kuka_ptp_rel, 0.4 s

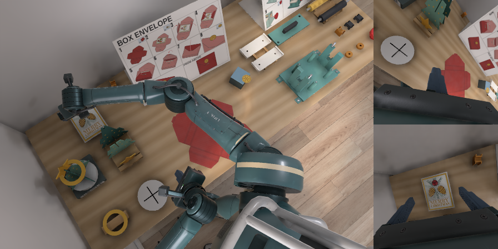R joints 82 38 -78 54 -112 77 64, 661 -378 953, 30 -15 -94, -71 -69 -12, 110. L joints 69 -11 -84 114 -139 94 100, 274 -199 984, 38 -46 -81, -33 -88 34, 0. Torso joints 398. Base. Camera 233 -97 1871, 5 -29 -96, -99 -15 0

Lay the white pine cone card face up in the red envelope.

R: PTP_REL {A1 -4.68, A2 -2.06, A3 -0.69, A4 -3.64, A5 -1.03, A6 -5.77, A7 -0.10}
L: GRIP(0.3)
